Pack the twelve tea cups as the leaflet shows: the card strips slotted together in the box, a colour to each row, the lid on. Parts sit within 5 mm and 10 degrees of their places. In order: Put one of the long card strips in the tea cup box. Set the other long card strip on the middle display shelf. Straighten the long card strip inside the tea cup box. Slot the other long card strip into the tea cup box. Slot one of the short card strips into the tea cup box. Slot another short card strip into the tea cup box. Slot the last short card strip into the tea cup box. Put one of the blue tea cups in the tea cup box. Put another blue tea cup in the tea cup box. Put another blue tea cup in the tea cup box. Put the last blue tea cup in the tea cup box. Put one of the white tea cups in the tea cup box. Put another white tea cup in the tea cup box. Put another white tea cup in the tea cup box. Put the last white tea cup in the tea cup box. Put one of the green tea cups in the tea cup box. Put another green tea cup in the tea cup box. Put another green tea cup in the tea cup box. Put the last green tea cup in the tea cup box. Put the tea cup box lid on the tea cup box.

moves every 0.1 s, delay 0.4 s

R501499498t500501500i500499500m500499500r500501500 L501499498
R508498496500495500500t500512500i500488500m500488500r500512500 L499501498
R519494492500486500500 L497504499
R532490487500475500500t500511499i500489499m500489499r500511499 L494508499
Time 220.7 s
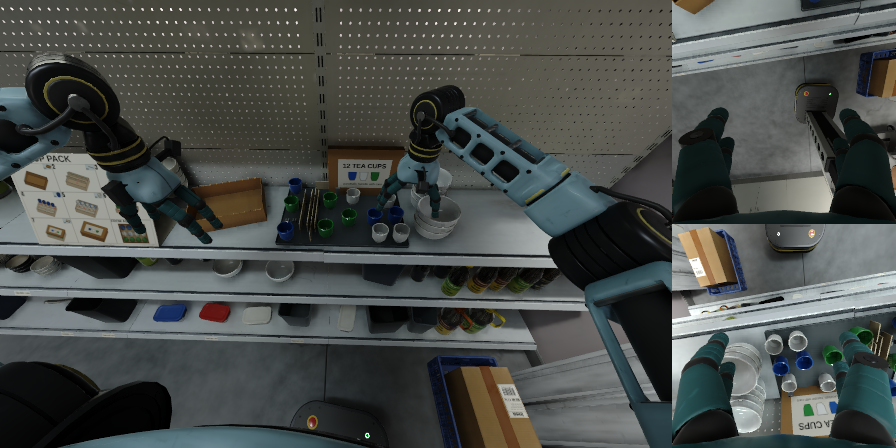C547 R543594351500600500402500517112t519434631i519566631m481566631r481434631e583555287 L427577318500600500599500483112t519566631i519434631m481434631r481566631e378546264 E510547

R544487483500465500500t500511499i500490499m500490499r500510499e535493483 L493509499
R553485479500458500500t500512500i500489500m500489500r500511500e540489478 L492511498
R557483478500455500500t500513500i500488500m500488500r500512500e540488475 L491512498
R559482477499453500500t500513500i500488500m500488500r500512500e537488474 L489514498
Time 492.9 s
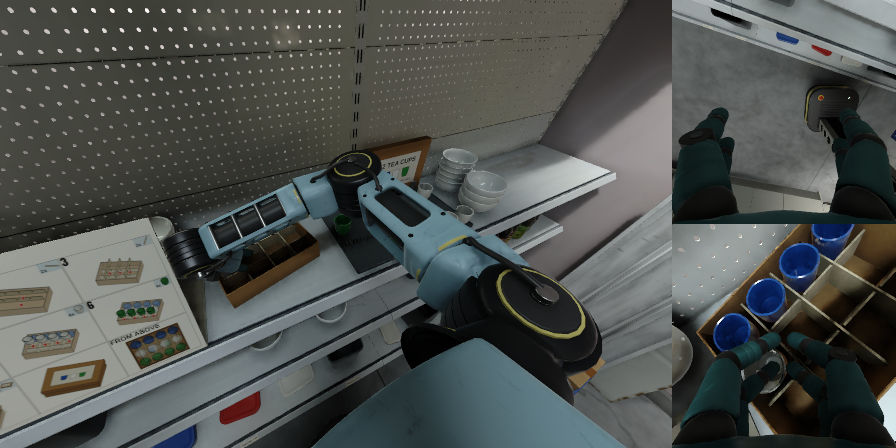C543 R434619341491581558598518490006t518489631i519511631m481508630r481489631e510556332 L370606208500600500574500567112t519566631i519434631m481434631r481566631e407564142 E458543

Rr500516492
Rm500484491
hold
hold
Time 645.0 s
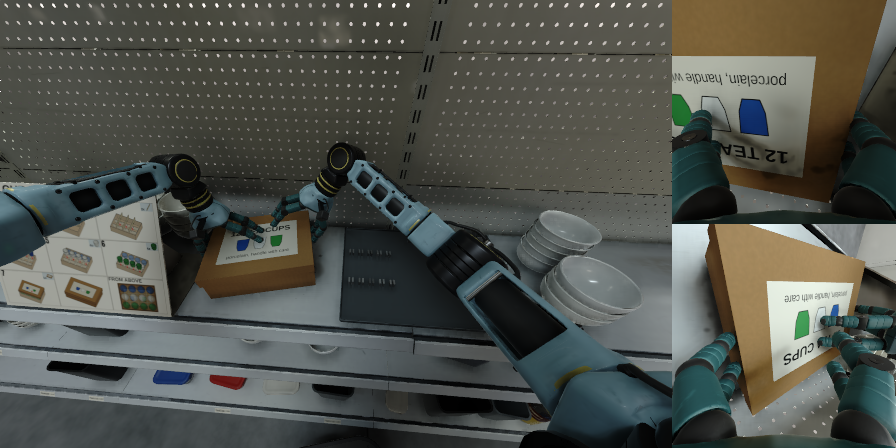C542 R473602357441580490421440488100t519442631i519558631m481558631r481442631e554576306 L430611351521598502403521484112t519569627i519420624m481420624r481569627e400543276 E492542

R504508498499500505500 L513504500500500502500
R503507498r500511502
Rt500506502r500509502 L511503500
Rt501505502
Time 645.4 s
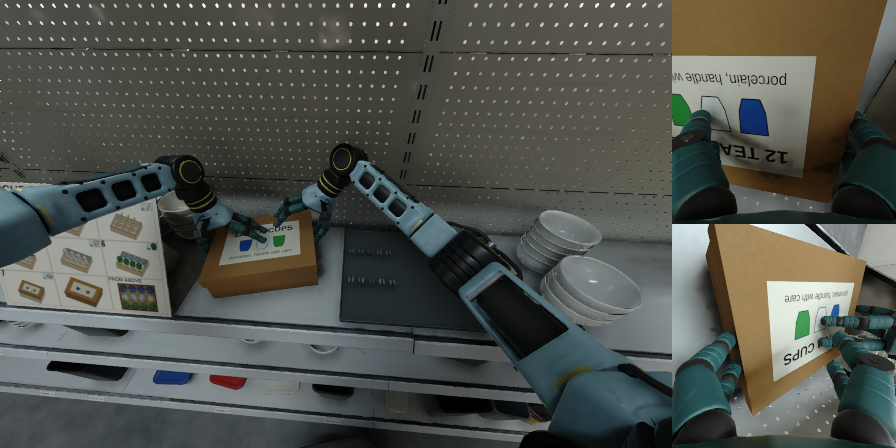C542 R475602358441580490420441488100t519442631i519558631m481558631r481442631e555577306 L432612351520598502403520484112t519569627i519419624m481419624r481569627e401543277 E492542

R498503499500500503500t501504501r500507501
Rt501503501r500506501
hold
Rr500505501
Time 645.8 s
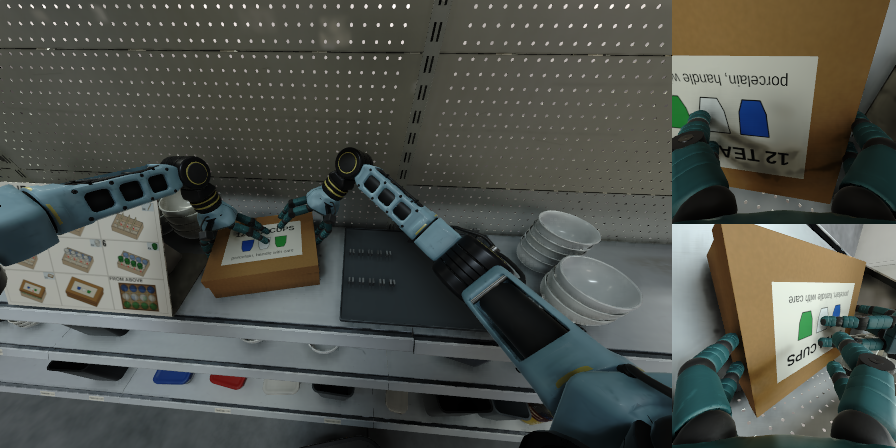C542 R477604358440579490422439489097t518445632i519558631m481558631r481445632e557579306 L434612351518598502403518484112t519570626i519419623m481419623r481571626e402543278 E492542

R496501498t500503500 L506501500
R494499498r500505501e496497502 L503500499
R493498497t500503500r500505502 L502498499
R493497497 L502496499
R494498498 L503496500e504497502
R495499500t500507502 L503497502
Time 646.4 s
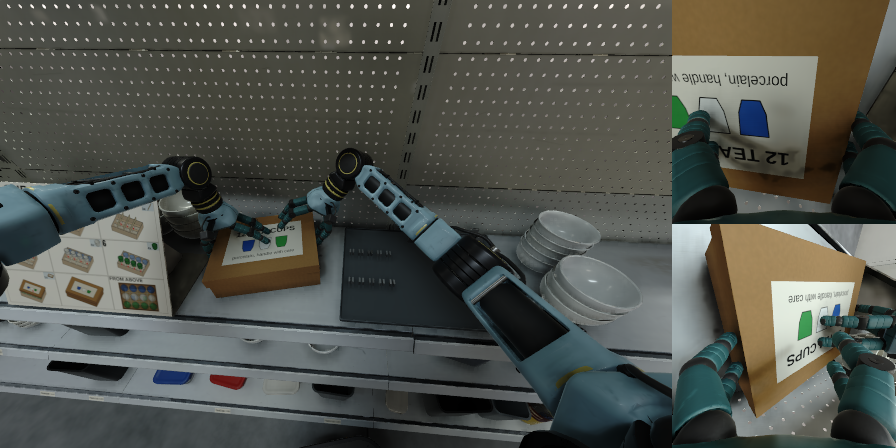C542 R477604358439579490422439489099t519443632i519558631m481558631r481444631e557579306 L434613351518598502403518484112t519570626i519419623m481419623r481571626e402543278 E492542

R496500502 L503498503
R496500503t500509502r500511502 L504499505
R496500503t500510503 L504499504
R496500502500499502500r500512503 L504500504
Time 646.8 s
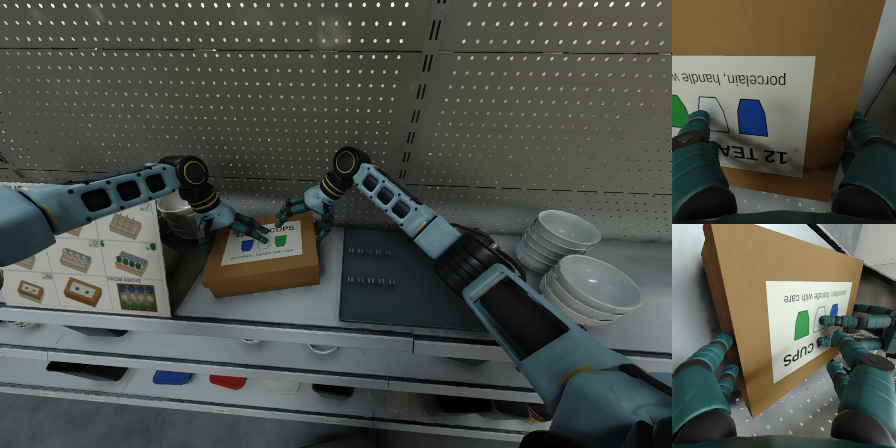C542 R475603358439579490422439489103t519439630i519558631m481558631r481439631e557578306 L433612351518598502403519484112t519568627i519419623m481419623r481569627e401543277 E492542

Rt499511503r500512503
R496500499r500513503
Rt499511502
Rt500512502r500513503
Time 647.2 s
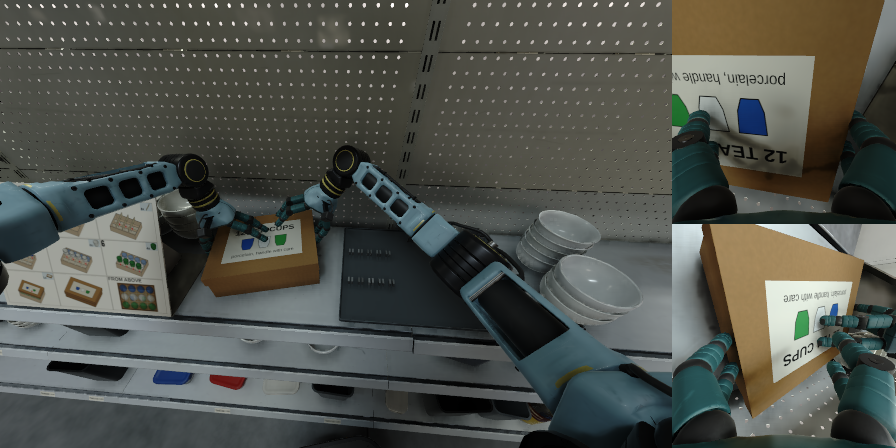C542 R475603359439579490422438489103t519439630i519558631m481558631r481439630e555577306 L432612352519598502403519484112t519568628i519419623m481419623r481568627e402543279 E492542

hold
Rt500512502r500514503 L505499500500501499500
hold
Rt500512502
hold
Rt500512502r500514502
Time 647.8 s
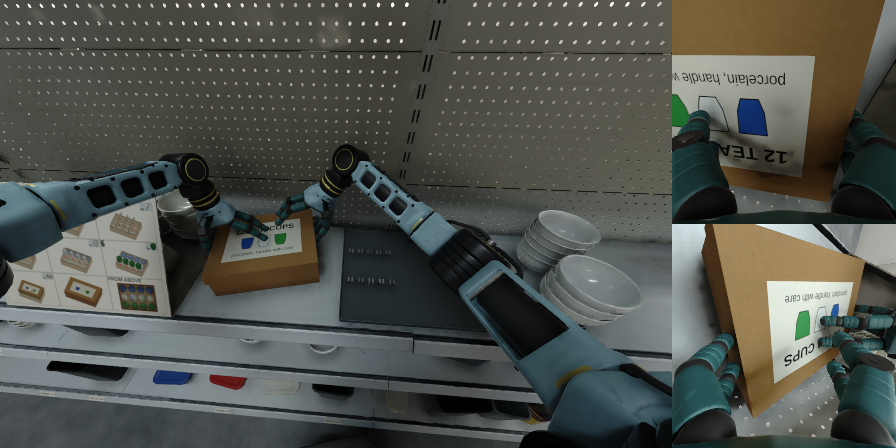C542 R475603360440579490422439489102t519440631i519558631m481558631r481441631e554576306 L432612353518598502403518484112t519568628i519419623m481419623r481568627e403543279 E492542

R496498497 L505498499
R498498496499500503500t500513503 L505497498500500501500
R500497496 L505496498
R503498497 L507497498
R504499498 L509498498
R505499498500500503500t500510502r500511502 L510499499
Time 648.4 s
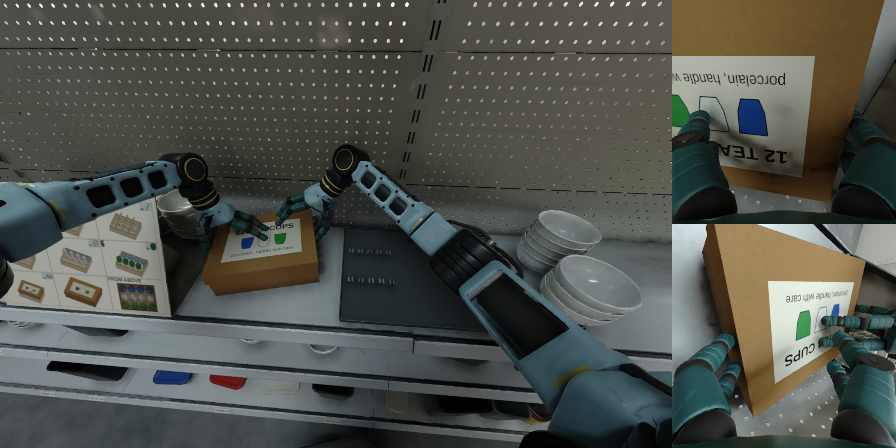C542 R475603360440579490422439489101t519442631i519558631m481558631r481442631e555576306 L432611353519598502403519484112t519568628i519419623m481419623r481569627e403543279 E492542

R505500498 L510499499
R505500498500500503500t500508501r500508502 L511499500500501501500
R504502498500500504500t500506501 L511500499
R503502498r500506502 L510500499
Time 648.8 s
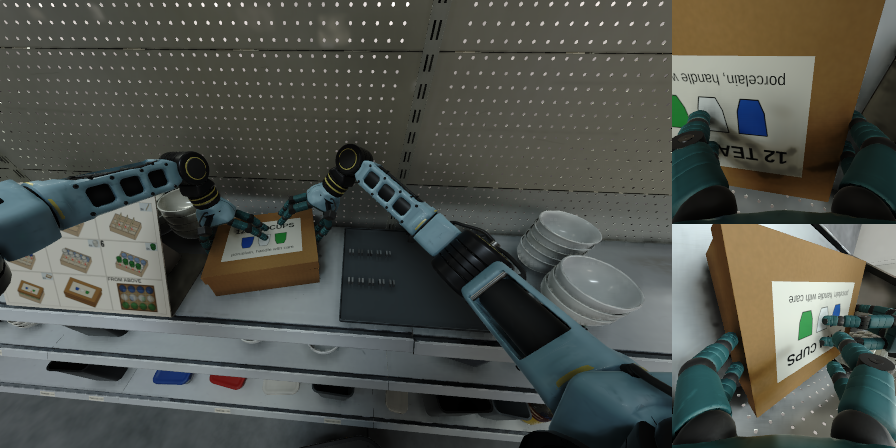C542 R477603360439579490422438489097t519445632i519558631m481558631r481445631e556576306 L433611353518598502403518484112t519568628i519419623m481419623r481568627e403542278 E492542

R502502498t500505501 L509500499500500501500
Rt500504501r500505501 L507500499
R499501498499499502500
Rt500503500r500504501
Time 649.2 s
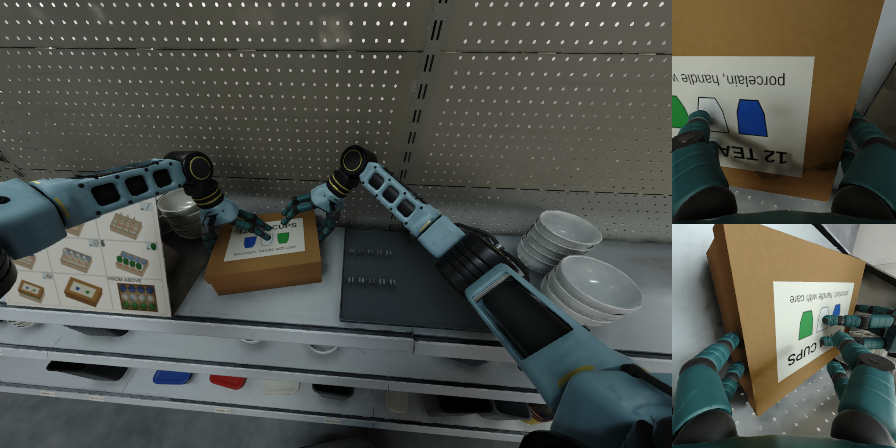C542 R479603360438578490423437489097t519445632i519558631m481558631r481445632e558578306 L434611353517599502403517485112t519568628i519419623m481419623r481568627e404542279 E492542

R499500498r500504501
Rt500503500r500503500
Rt500502500
R501499498500500501500r500503500 L504499499
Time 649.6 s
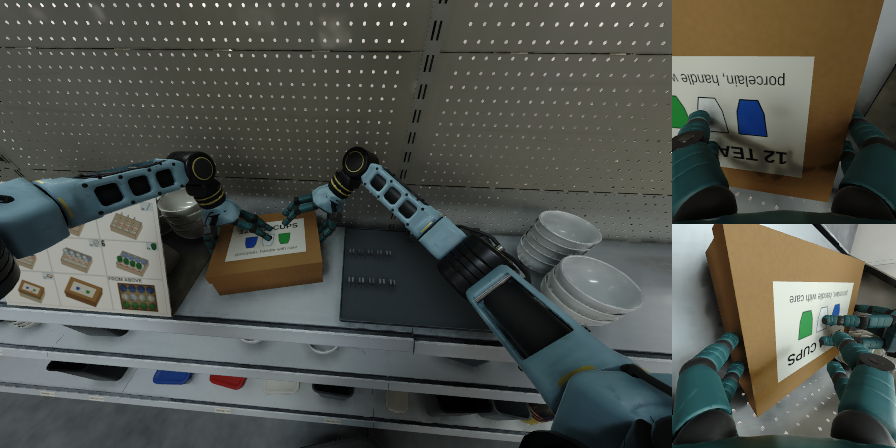C542 R479604360437577490424436489097t519445632i519558631m481558631r481445632e559578306 L435611353516599502403516484112t519568628i519419623m481419623r481568627e405542280 E492542

R502498498t500502501r500503501 L503499498501500499500
R503498498 L501499498
R503498498500500500500r500503501 L500499498
R503498498t500502501 L500499498500500499500
R503499499500500501500
R503501499r500502501 L502500498500500500500
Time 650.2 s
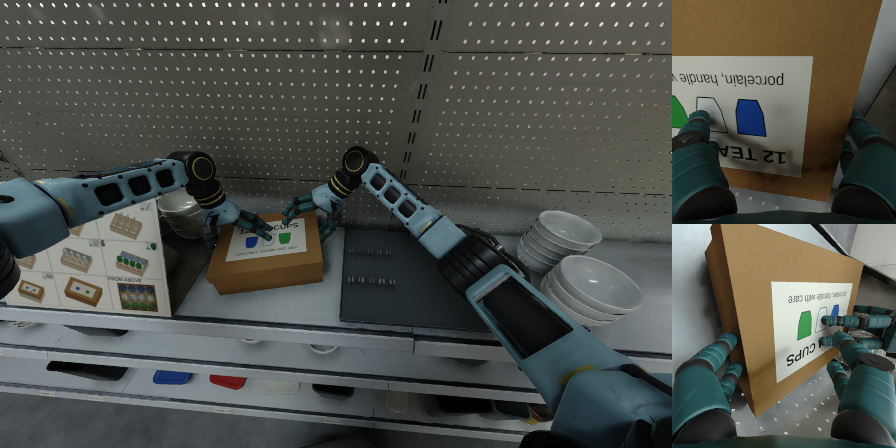C542 R479603360437577489424436489099t519443631i519558631m481558631r481443631e559578306 L435611353516599502403516484112t519567628i519419623m481419623r481567628e405542279 E492542

R503504499500500502500 L503501498500500501500
R503505499500500503500t499501500 L503501498500500502500
R503505498r500502500 L503502499499500502500
hold
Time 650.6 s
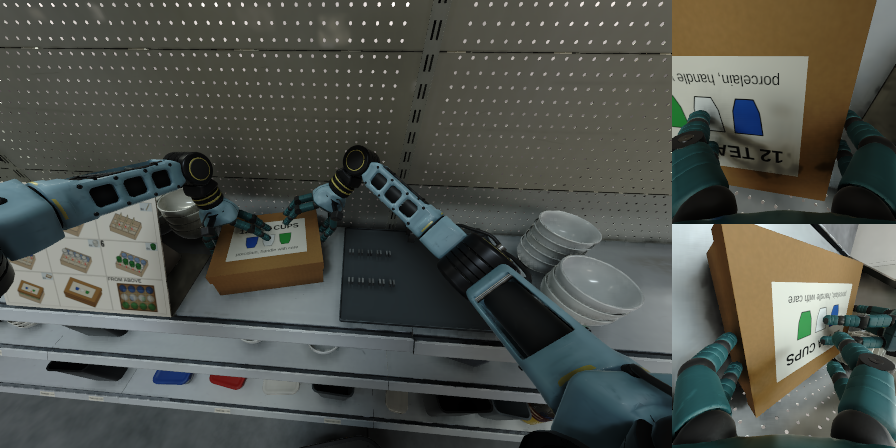C542 R480603360437577489424436488099t519443632i519558631m481558631r481443631e559578305 L434611353517598502403517484112t519564629i519419623m481419623r481564629e404542279 E492542

R502502498 L503501499500500501500
Rt501500499r500501500
L502500498
Rr500501500
